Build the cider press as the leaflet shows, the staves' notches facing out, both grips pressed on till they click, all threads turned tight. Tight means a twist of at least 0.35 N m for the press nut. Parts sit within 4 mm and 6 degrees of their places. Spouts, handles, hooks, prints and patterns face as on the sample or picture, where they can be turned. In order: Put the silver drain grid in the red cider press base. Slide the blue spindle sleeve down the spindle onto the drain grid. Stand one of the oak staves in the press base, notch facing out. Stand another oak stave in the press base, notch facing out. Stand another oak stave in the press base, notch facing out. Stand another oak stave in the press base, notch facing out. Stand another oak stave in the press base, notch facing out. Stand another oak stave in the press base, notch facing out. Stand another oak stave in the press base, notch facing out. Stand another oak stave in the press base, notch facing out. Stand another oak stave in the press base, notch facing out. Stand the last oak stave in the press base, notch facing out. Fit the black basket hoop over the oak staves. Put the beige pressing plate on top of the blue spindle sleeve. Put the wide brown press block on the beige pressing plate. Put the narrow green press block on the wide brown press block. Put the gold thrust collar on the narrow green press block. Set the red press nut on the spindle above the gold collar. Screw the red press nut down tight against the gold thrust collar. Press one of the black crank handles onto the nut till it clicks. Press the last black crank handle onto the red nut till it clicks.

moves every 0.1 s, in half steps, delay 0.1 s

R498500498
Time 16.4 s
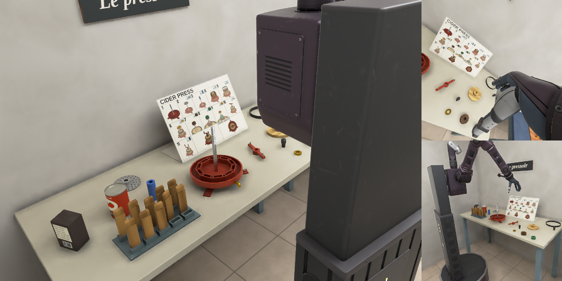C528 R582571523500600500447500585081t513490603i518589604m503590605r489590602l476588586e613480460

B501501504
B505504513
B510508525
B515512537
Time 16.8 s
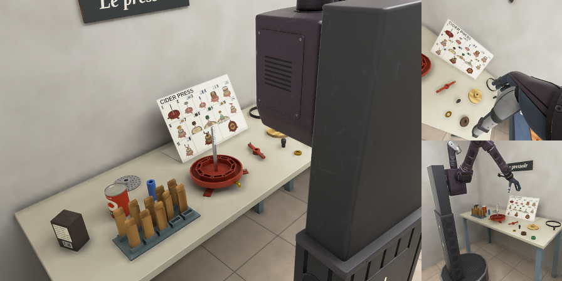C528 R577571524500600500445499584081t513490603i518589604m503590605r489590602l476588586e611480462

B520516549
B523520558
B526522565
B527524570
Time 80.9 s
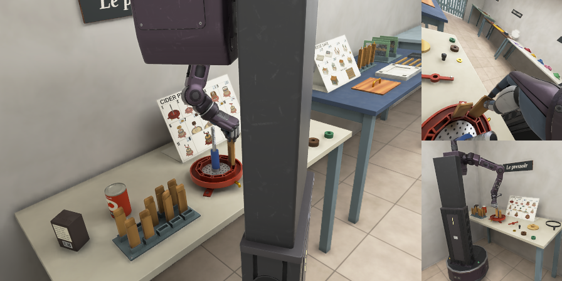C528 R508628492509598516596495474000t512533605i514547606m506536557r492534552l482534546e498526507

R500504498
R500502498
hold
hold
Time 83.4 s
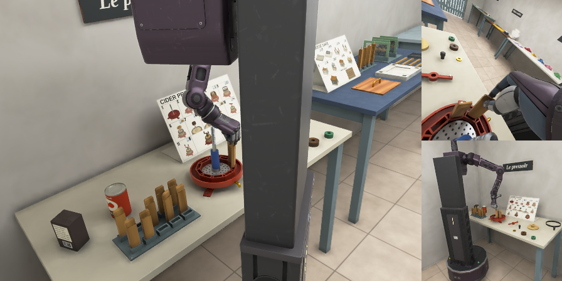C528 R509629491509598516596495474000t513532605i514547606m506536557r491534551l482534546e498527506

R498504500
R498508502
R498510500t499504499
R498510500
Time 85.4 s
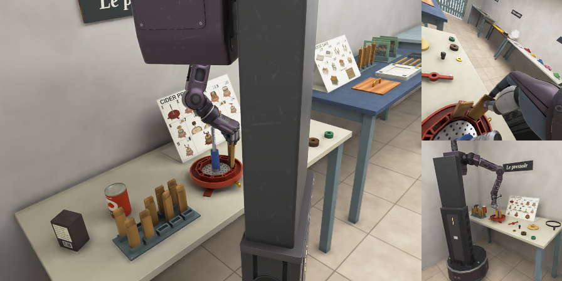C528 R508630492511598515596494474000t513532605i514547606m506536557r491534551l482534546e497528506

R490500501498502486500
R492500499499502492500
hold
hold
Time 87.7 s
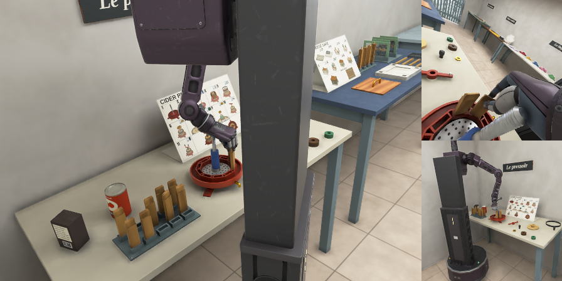C528 R507636492518597514595486472000t513532605i513547606m506536557r491534551l482534546e492535502

Rt500495500i499505500
Rt500493500i499507500m500500502r500500502l500500501
Rt500495500i499505500m500500504
hold
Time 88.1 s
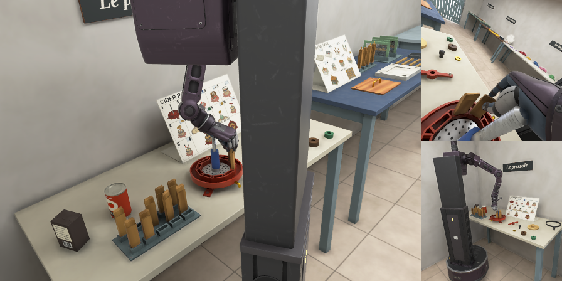C528 R507636492518597514595486472005t513527605i513552606m506536558r491534551l482534547e492535502

Rr500500502l500500501
Rm500500502l500500501
Rr500500502l500500501
Rl500500501
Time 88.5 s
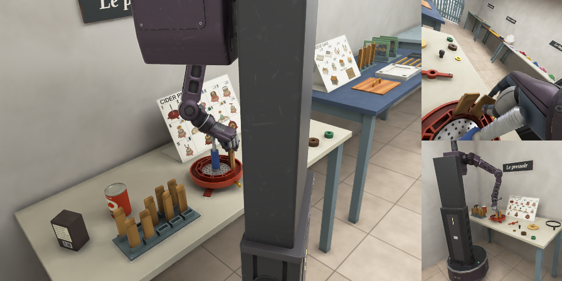C528 R507636492518597514595486472009t513524605i513555606m506536561r491534554l482534548e492535502

hold
hold
hold
hold
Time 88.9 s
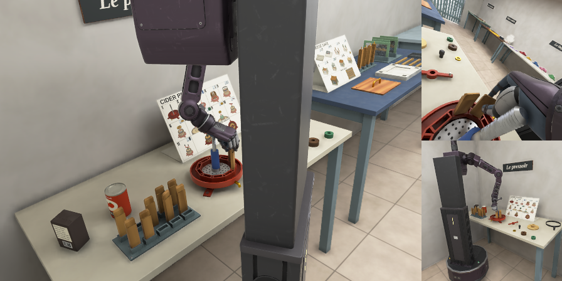C528 R507636492518597514595486472009t513524605i513555606m506536562r491534555l481534549e492535502

R500492498
R500482498
R500460498
R498440496e513454525
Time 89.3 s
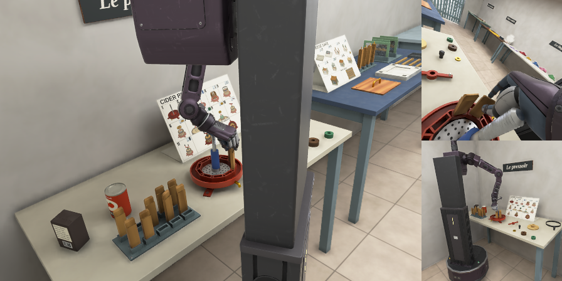C528 R507635492518597514595486472009t513524605i513555606m506536562r491534555l481534549e492534503

R487430490500504500500
R473434481502510500500
R455456465502516500500
R437482452502524502500
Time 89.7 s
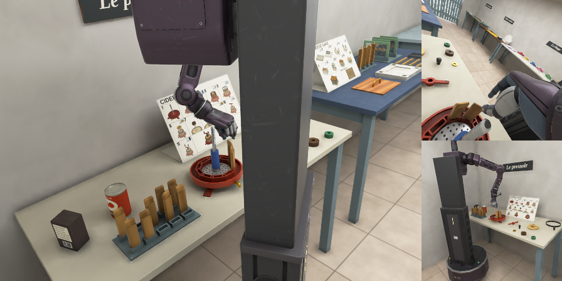C528 R505622490518597514594487469009t513524605i513555606m506536562r491534555l481534549e495525507

R420506440501530504500
R411520435501532504500
R411526431502534504500
R410528429503534506500
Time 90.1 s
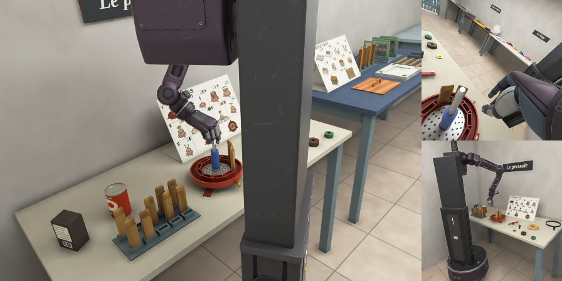C528 R490622479519598512587489452009t513524605i513555606m506536562r491534555l481534549e488528505

R410528429503534506500e446534471
R413526430503534506500e450532468
R415524436503532506500e453530466
R424522443501528506500
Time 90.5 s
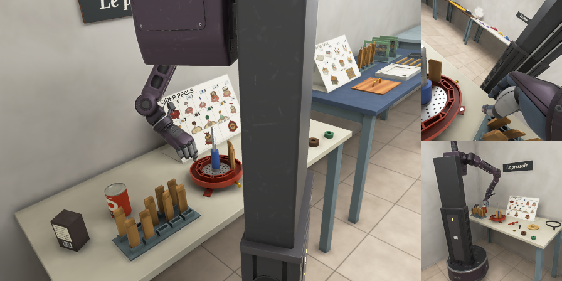C528 R472628465518598509574493433009t513524605i512555606m506536562r491534555l481534549e477536499

R442520457501520504500
R462516469501512504500
R482510484
R493506495
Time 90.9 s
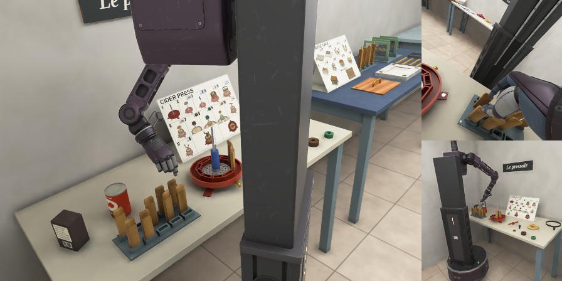C528 R460632456517598508563495422009t513524605i512555606m506536562r491534555l481534549e471541493

R500504498500500500500
hold
hold
hold
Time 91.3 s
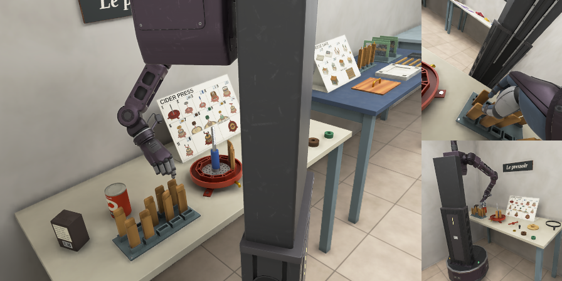C528 R459633455516598507562495422009t513524605i512555606m506536562r491534555l481534549e470542492

R500508500
R500516500
R500528500
R500534498t500507500i501494500l501499501
R500530498
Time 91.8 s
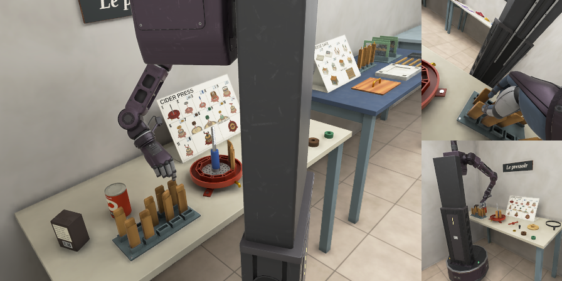C528 R459636455517598507562495422009t513524605i512555606m506536562r491534555l481534549e470544490

R502522498i501494500
R500512498t500506500i501493500
Rt500506500i501494500
Rt500504499
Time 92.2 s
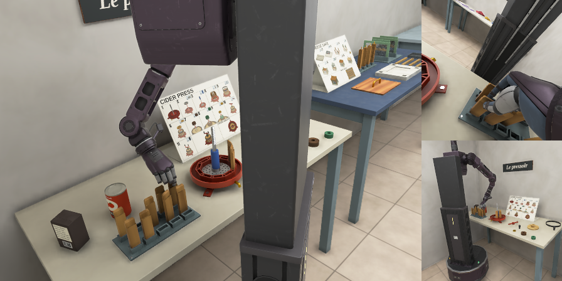C528 R459641455517598507562495422000t513531605i514548606m506536562r491534555l482533550e470547487

Rt501505497i501494497m500500499r500500499l500500499
Rm500500498r500500498l500500498
Rm500500497
Rm500500497r500500498l500500498
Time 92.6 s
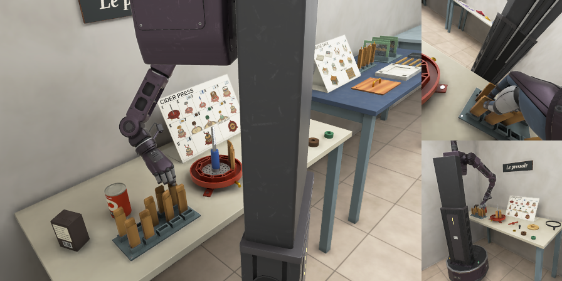C528 R459641455516598507562495422000t513532605i514546606m506536562r491534554l482533549e470547486

R500496498
R500488498t500505499m500500498r500500498l500501498
R502474500500502500500
R504458501500508500500
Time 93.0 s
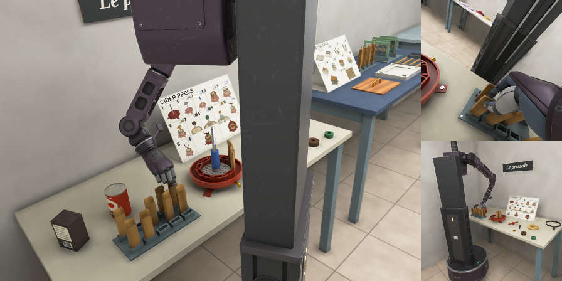C528 R459640455516598507562495422000t513532604i514546605m506536559r491534552l482533547e470546487

R513446508500516500500e524458547
R527442519500524500500
R548450532500532500500
R568464546500536500500
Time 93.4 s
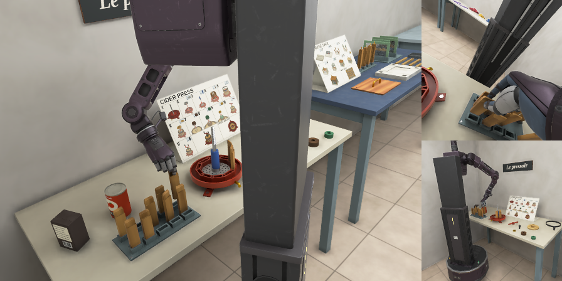C528 R462631457517598506555496416000t512532605i514546605m506536558r491534551l482534546e475539496

R582474556500538500500
R588480559500538500500
R586484560500538500500
R584488558500538498500t502505499i500496499r500501499
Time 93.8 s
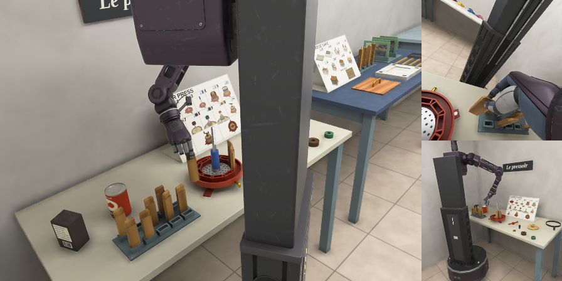C528 R477625468517598502531496405000t512532605i514546605m506536558r491534551l482534546e493530505

R571496551500532500500
R557508539500524500500
R538518525500516500500
R520522512
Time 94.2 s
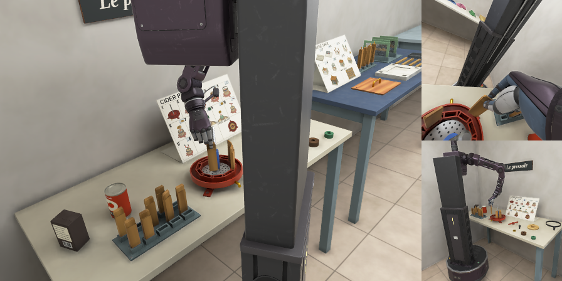C528 R492624479517598497509496401000t513532605i513547606m506536558r492535551l482534546e507523507

R504520503500504500500
R500516500
R498510498
R499506496
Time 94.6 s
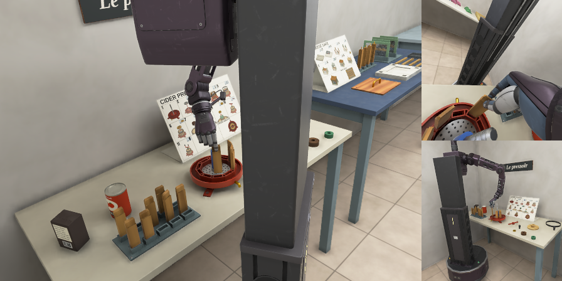C528 R494628481517598496505495400000t513532605i513547606m506536558r492535551l482534546e508526506

hold
hold
R500500500
hold
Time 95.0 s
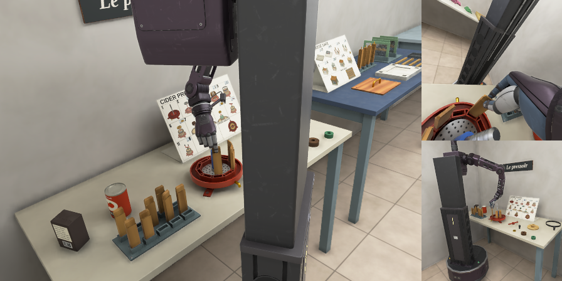C528 R494629480517598496505495400000t513532605i513547606m506536558r492535551l482534546e507526506

hold
hold
Rt500505498i501494498
hold
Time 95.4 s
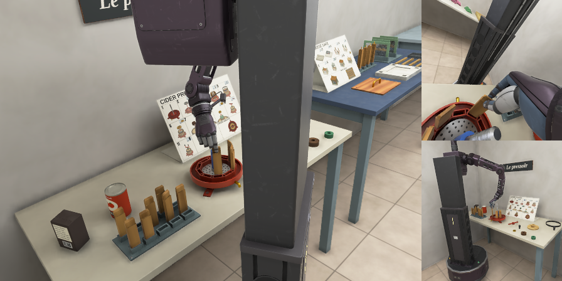C528 R494629481517598496505495400000t513532605i513547606m506536558r492535551l482534546e507527506

hold
R496504497
R496508497e488510498
R496510497e488508498
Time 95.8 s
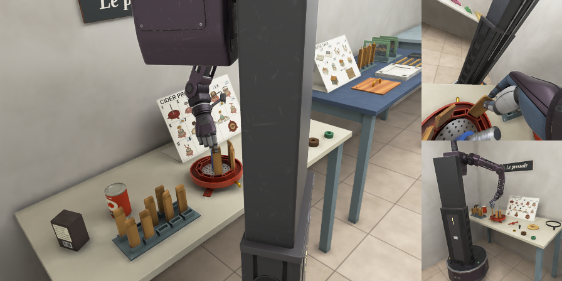C528 R494629480517598496505495400000t513532604i513547606m506536558r492535551l482534546e507527506

R498510498
R498510498
R500510498
hold
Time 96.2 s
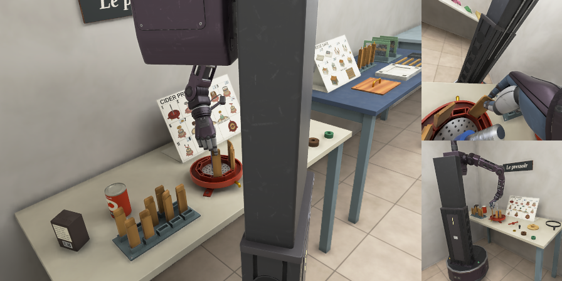C528 R494631480517598496505495400000t513532604i513547606m506536558r492535551l482534546e505528505

hold
hold
R500508500
R500516500
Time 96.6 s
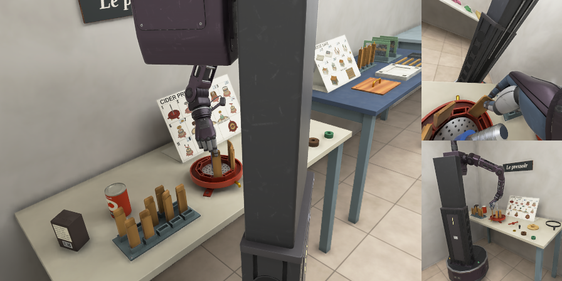C528 R494632480517598496505495400000t513532604i513547606m506536558r492535551l482534546e505529505

R500518500
R500512500t500504499i501496499
R500508498t500501500i500499500
R500502498t500499500i500501500
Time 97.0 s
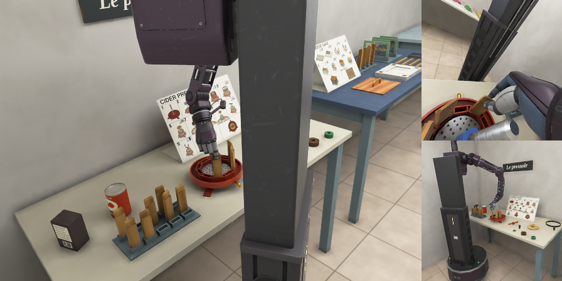C528 R494635481517598496505495400000t513532604i514547606m506536558r492535551l482534546e504532504

Rt500497500i499503500
Rt500495500i499505500
Rt500493500i499507500m500500502r500500502l500500501
Rt500495500i499505500l501499502
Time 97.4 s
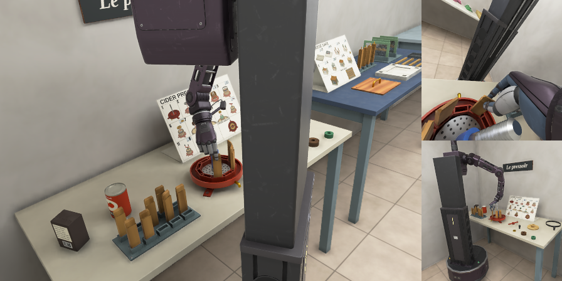C528 R494636481517598496505495400001t513529605i513550606m506536558r492535551l482534546e504532504

Rm500500504r500500503l501499503
Rm500500502
Rm499500502r500500502
Rl500500501
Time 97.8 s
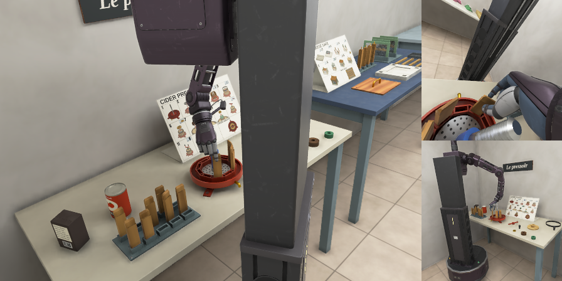C528 R494636481517598496505495400008t512525605i512555606m506536561r492535554l482533549e504532504

Rl500500501
Rr500499501
hold
hold
R500494498
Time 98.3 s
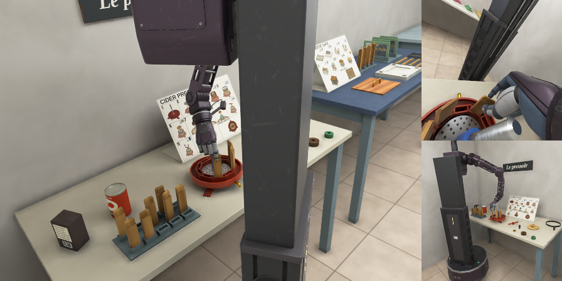C528 R494636481517598496505495400009t513525605i512555606m505536562r492534555l482533550e504532504

R500484498
R497468494500496500500
R495454491500492500500
R485452480500484500500
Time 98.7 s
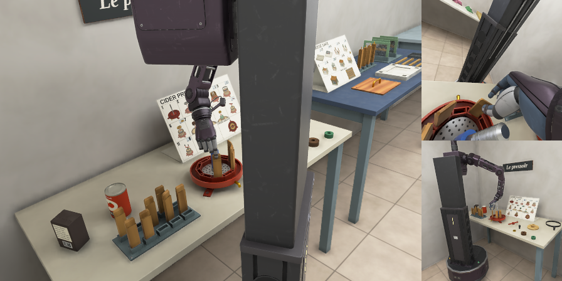C528 R494632480517598497507496400009t513525605i512555606m505536562r492534555l482533550e505530505

R473458465500476500500
R455478449500470498500
R442496439500466498500e439522494
R433508432500464500500
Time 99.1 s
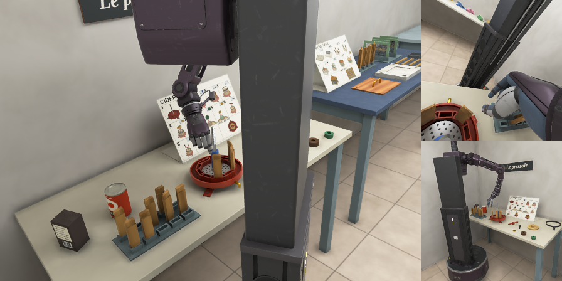C528 R488625473518598500524496403009t513525605i512555606m505536562r492534555l482533550e503526507

R430512428500464500500
R432514428500464500500
R434516428500464500500
R443518435500466500500
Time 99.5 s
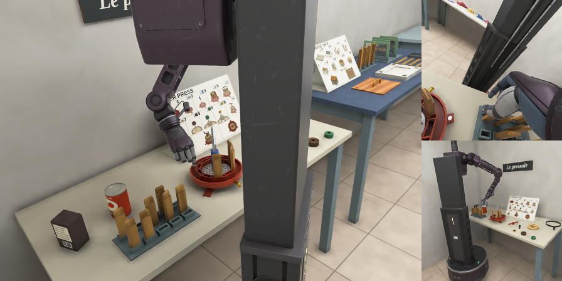C528 R474628459517598504547495412009t513525605i512555606m505536562r492534555l482533550e487534502

R456518441500470500500e430532458
R472516457500478500500e447522466
R484514472500486500500
R496512484
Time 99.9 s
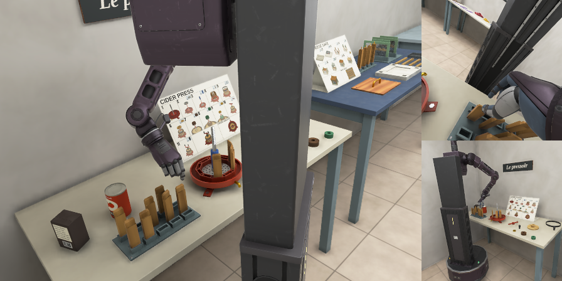C528 R466631449517598507563495422009t513525605i512555606m505536562r492534555l482533550e473541494

R501508492
R502504498
hold
hold
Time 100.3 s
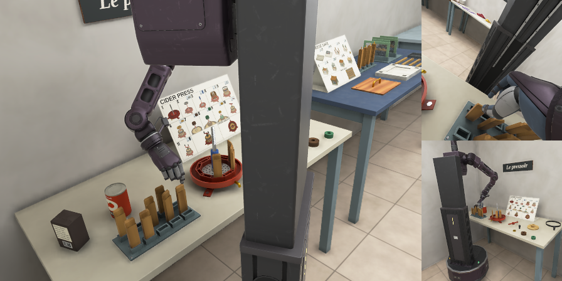C528 R466633448516598508564495423009t513525605i512555606m505536562r492534555l482533550e471542492

R498508498
R498518498
R500528498
R500534500t500505500i501493500
R500530498
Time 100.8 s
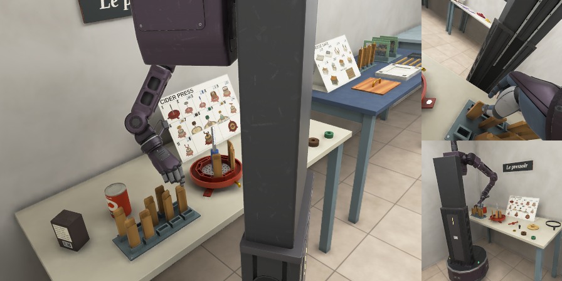C528 R466636448517598507564495423009t513525605i512555606m505536562r492534555l482533550e471544490

R500522498t500505500i501492500
R500512498t500505500i501492499
Rt500505500
Rt500502500i500497499
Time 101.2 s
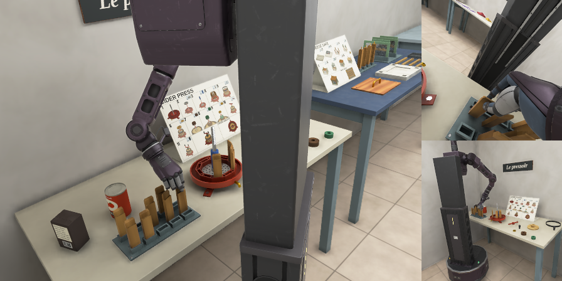C528 R466641448517598507564495423000t513530605i514547606m505536562r492534555l482533550e471548487

Rt501505498i501494498m500500499r500500499
Rm501500498r500500498l500500498
Rt500507498i501493498m501500497r500500497
Rt500506498
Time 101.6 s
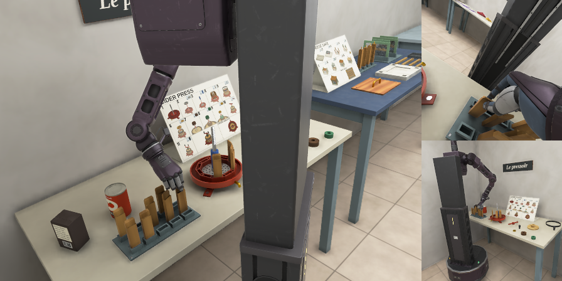C528 R466641448516598507564495423000t513530605i514545606m505536561r492534555l482533549e471548487

R500496498m500500498l500501498
R500488498
R500474498500504500500m500500499r500501499
R500454500500508500500
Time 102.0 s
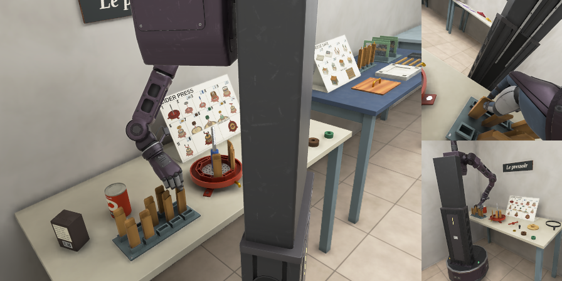C528 R466640448516598508564495423000t512530605i514545606m506536558r492534552l482534547e471547487

R503442506500516500500
R507440511500526500500
R513452521500532500500
R518468532500536500500e549462540
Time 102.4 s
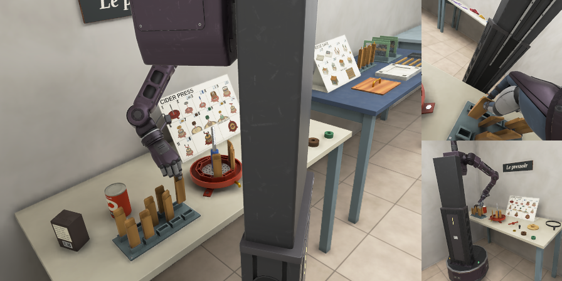C528 R466630449517598506555495417000t512530605i514545606m506536558r492534552l482534546e476540495

R523482541500540500500
R526488545500540500500
R528492545500540500500
R526492543500540500500
